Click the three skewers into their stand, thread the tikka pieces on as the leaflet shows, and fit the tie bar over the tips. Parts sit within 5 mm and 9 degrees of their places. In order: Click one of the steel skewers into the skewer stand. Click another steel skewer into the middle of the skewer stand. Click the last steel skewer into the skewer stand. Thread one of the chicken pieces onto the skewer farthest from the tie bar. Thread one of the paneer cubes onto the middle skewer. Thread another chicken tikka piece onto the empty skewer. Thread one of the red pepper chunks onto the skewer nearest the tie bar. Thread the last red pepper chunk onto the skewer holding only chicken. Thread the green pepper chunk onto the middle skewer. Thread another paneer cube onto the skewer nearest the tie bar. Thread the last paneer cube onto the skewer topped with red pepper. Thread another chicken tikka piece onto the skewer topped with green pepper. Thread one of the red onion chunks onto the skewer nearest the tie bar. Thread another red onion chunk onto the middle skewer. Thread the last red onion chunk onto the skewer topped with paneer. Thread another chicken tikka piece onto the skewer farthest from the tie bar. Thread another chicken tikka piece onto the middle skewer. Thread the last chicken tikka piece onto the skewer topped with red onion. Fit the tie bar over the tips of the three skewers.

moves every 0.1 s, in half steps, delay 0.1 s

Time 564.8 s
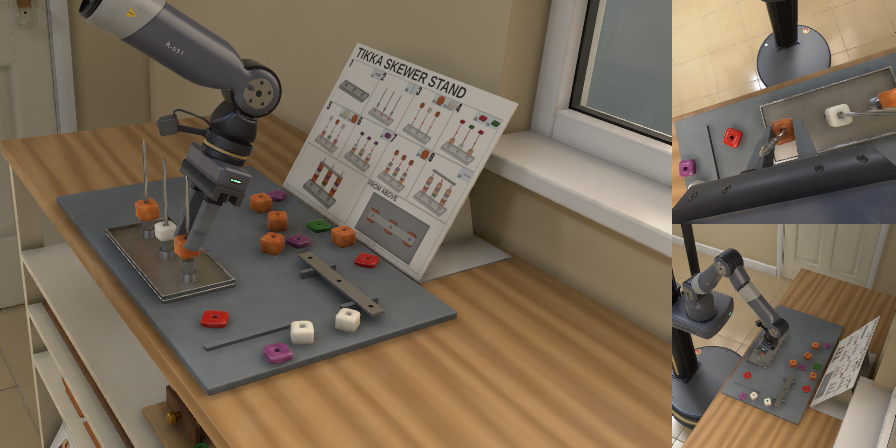C524 R455629505465591478447500585029e414522495

hold
hold
hold
hold
R520492509
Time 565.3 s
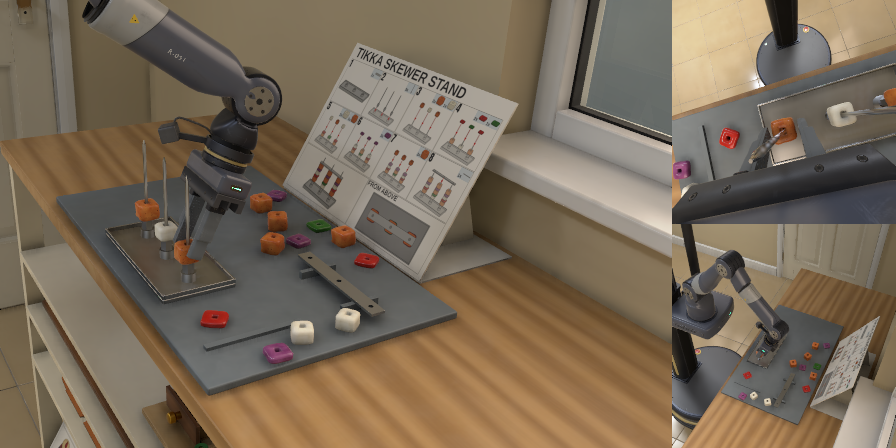C524 R455630505465591478447500585040e414523495

R539484515502502500500
R542480499500510500500
R536478473500520500506
R525480445500528500500
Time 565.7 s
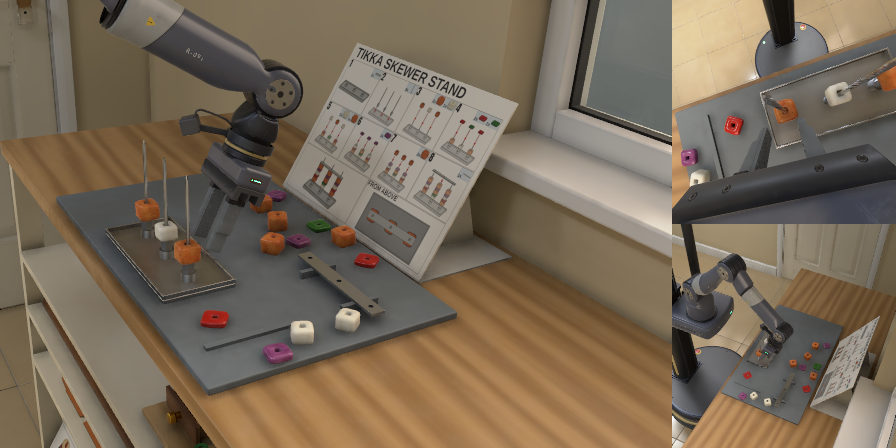C524 R464626504464591481453500588044e418526494

R513484425500534500500
R508490419500538500500
R507498426500538498500
R507510436500538498500
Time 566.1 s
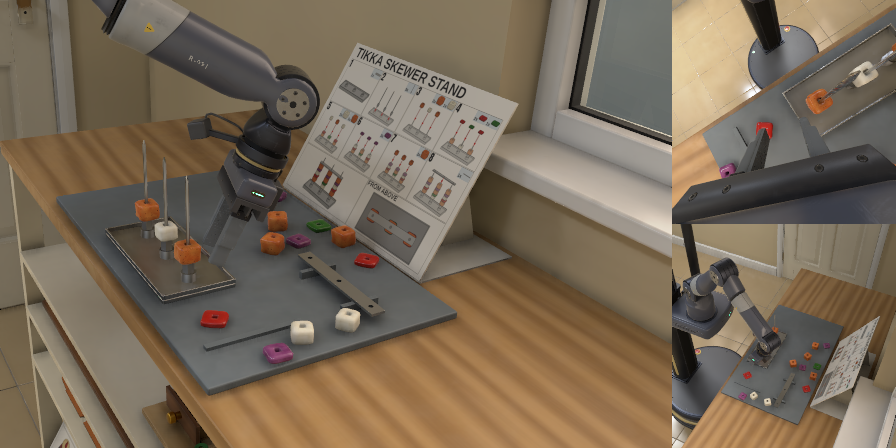C524 R467624488460591492479500598046e419525483

R505520448500536500500
R502528467500530500500
R501528484500522500500
R499518494500512500500
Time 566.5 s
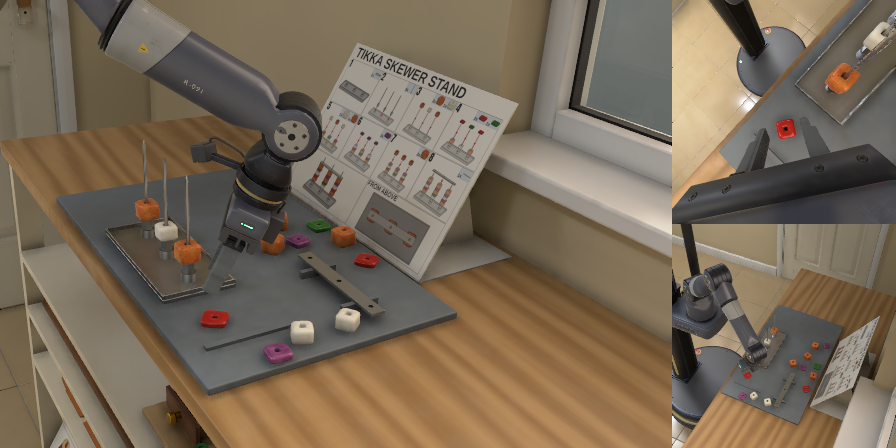C524 R468630480459591501502500600046e422527476

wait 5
R498498500
hold
R498498500
hold
hold
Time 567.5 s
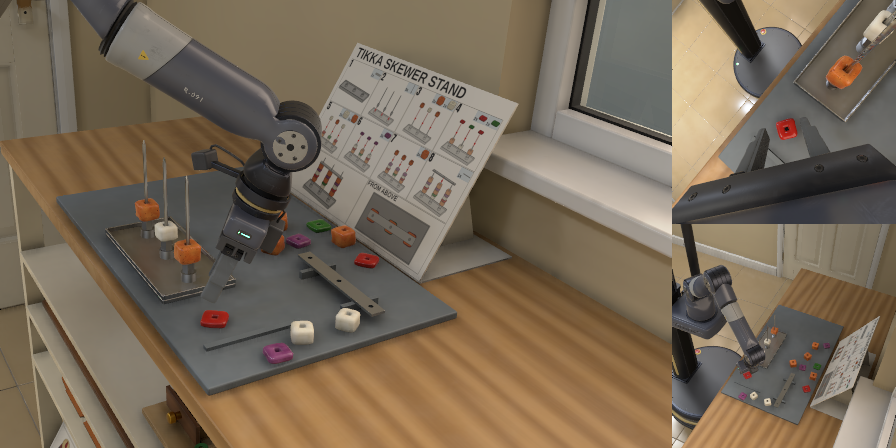C524 R468631480459591502504500600046e422528476

R500516500
R500532498500502500500
R500540498
R500540498
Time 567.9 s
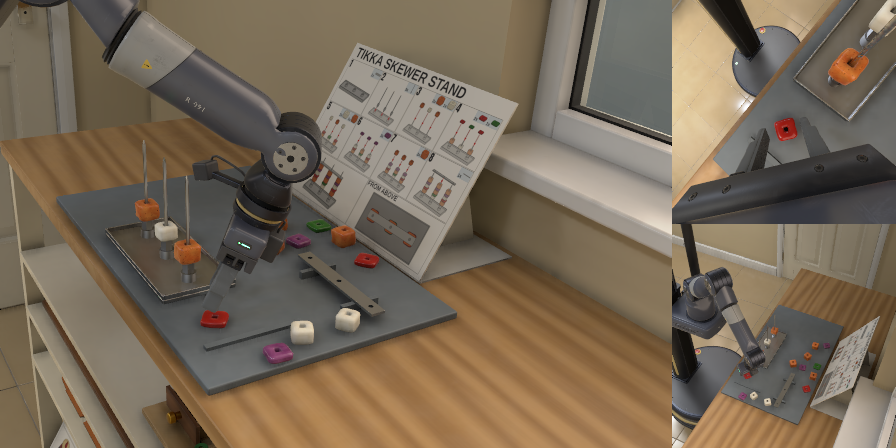C524 R468636480459591502504500600046e425530476

R500532498
R498522498
R498512500
R498506500
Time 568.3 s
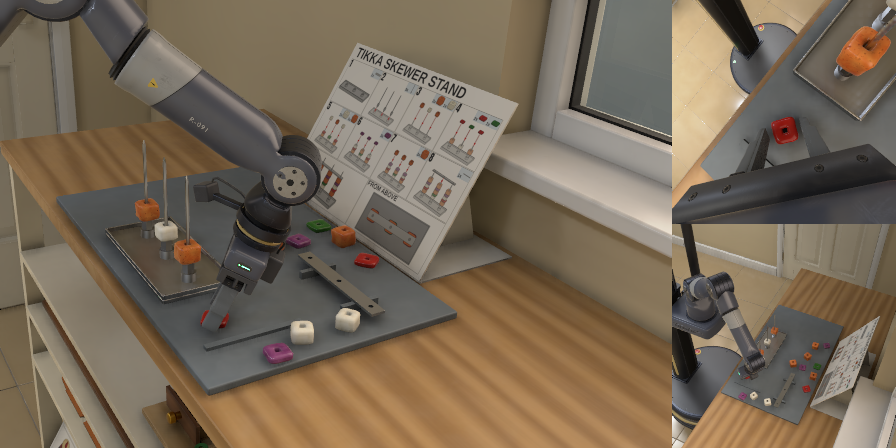C524 R468642480459591502504500600046e427533476

hold
hold
R498500498500500500483
hold
hold
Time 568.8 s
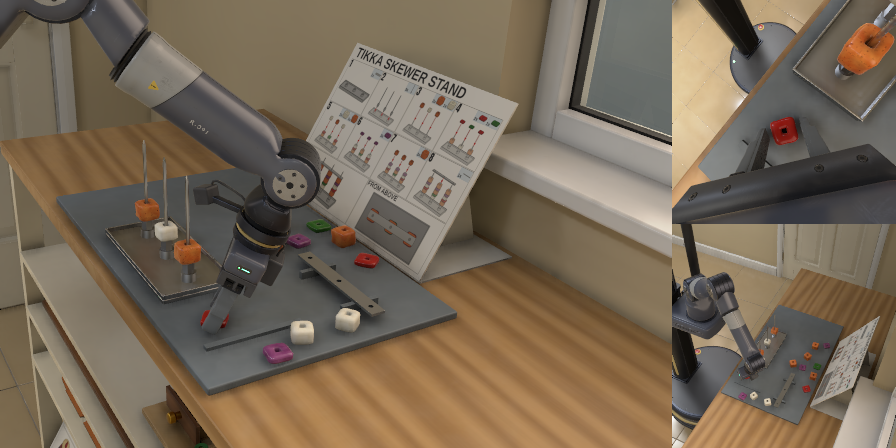C524 R468642480459591502504500600041e427533476

hold
hold
hold
R498486500
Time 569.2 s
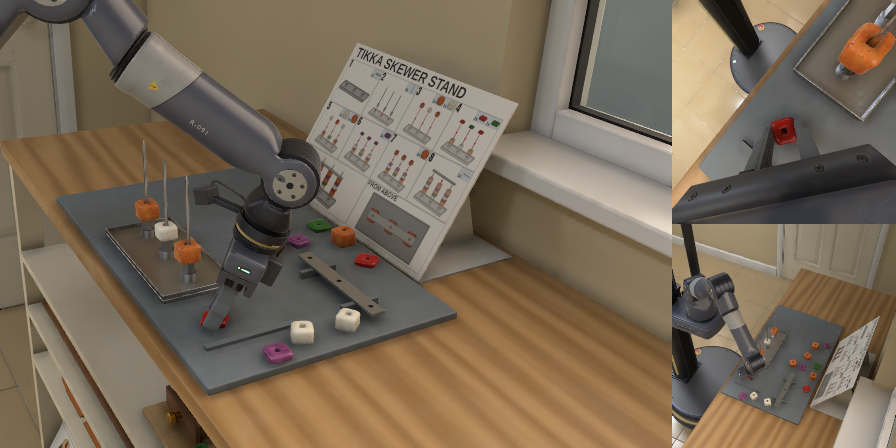C524 R468642480459591502504500600031e427533476

R498466500
R499440504500498500500
R498418511500492500500
R495408519500484500500
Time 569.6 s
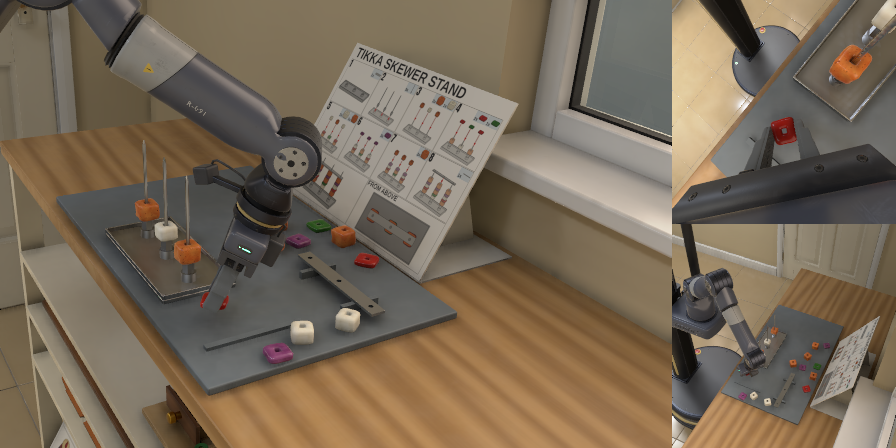C524 R468633481459591502503500600031e424530476

R493408528500476500500
R490410534500470500500
R487414541500468500500
R488422547500466500500
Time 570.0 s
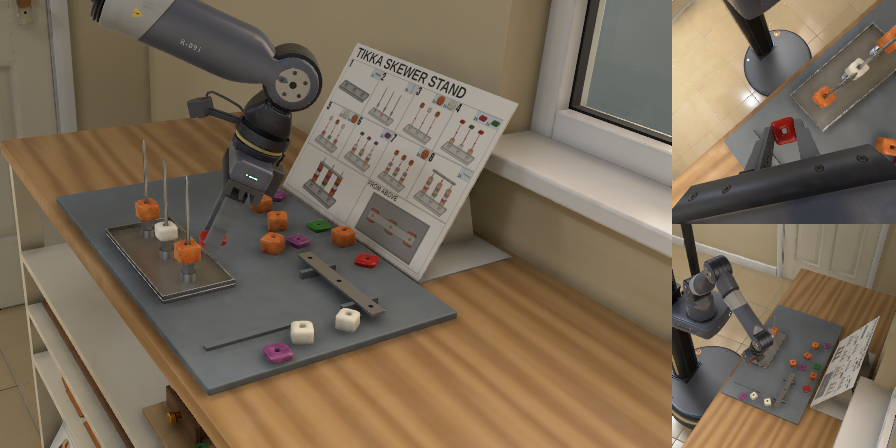C524 R466611488460591493481500598031e414520482

R489430551500466500500
R486442557500466500500
R485456564500466500500
R486474559500470502500
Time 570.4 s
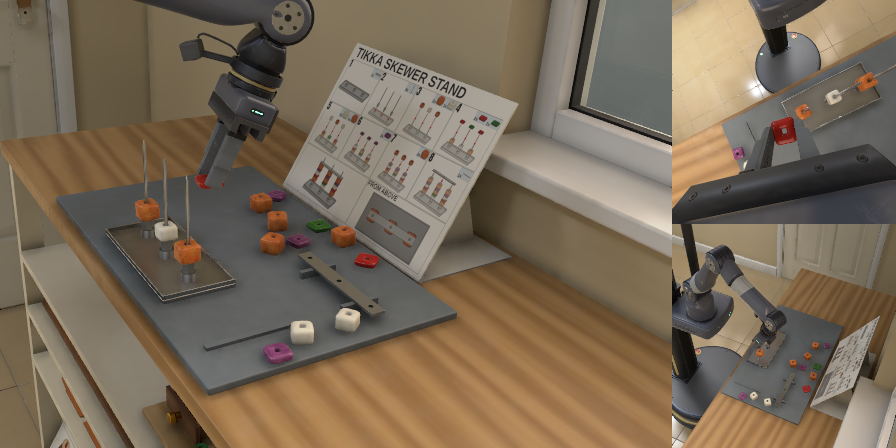C524 R464598501464592482457500590031e408516489

R487488551500478502500
R490498534500486500500
R494500513
hold
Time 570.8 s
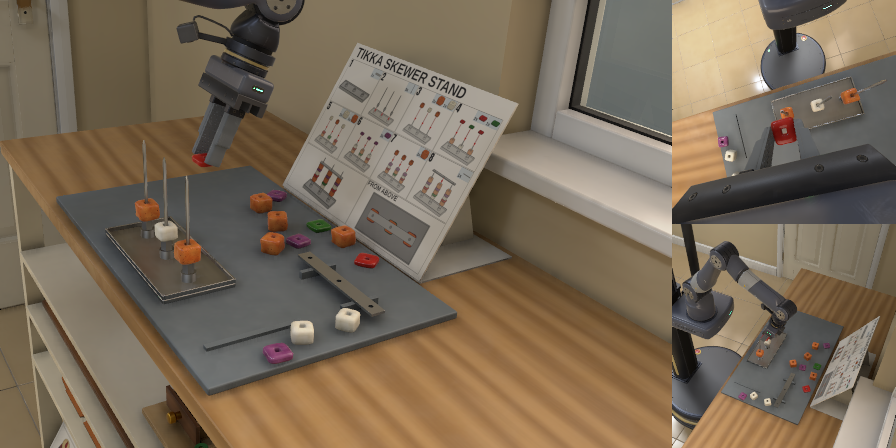C524 R461597509466591478446500584031e406516493

R500498498
hold
R491500494
R473504482
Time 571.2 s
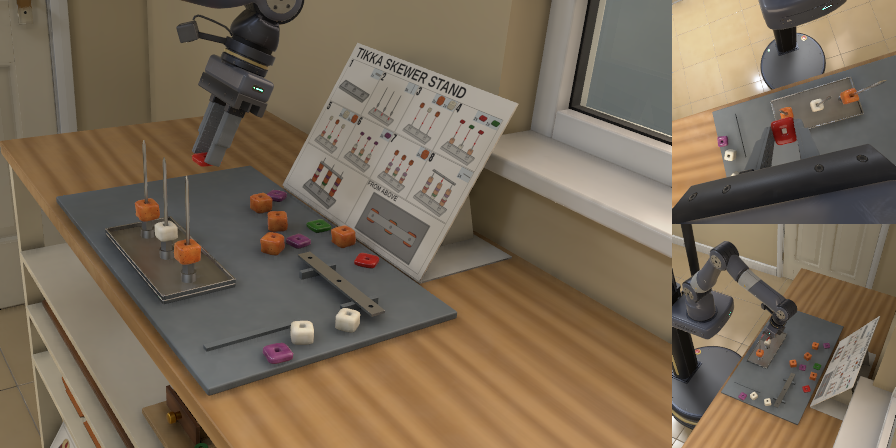C524 R461597508466591478447500585031e406516493

R466508478
R472510481
R486512488
R493516495
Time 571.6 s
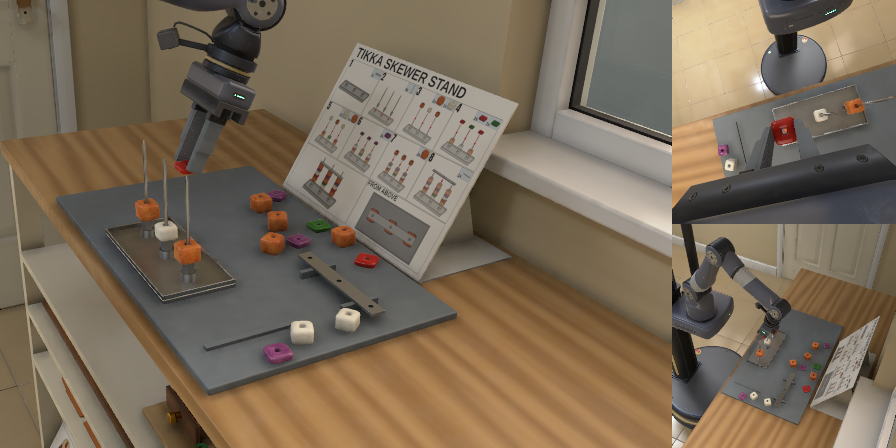C524 R456599505466591478447500585031e402513491

R498522498
R498530498
R500546498
R500570500
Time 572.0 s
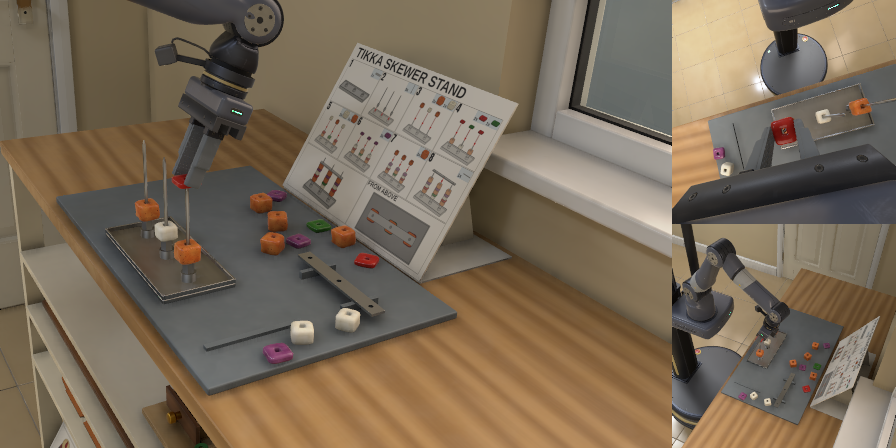C524 R455605505466591478447500585031e403514491

R498582500
R498580500
R498564498
R500542498
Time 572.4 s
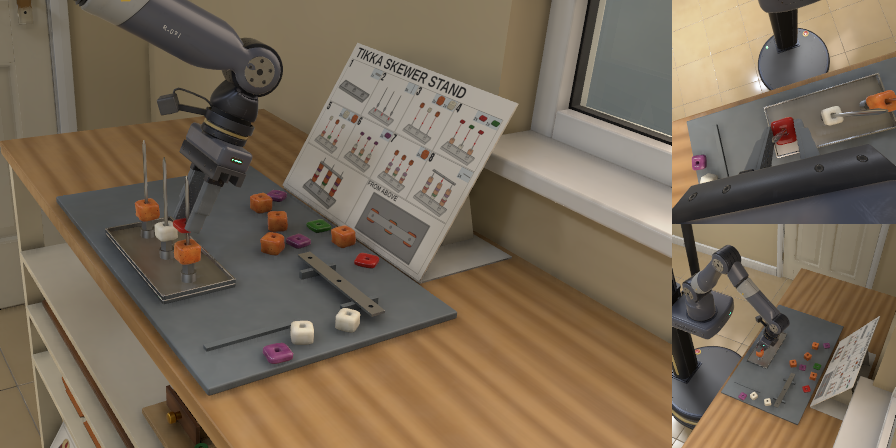C524 R455622505465591478447500585031e410519493

R500522498500500500512
hold
hold
hold
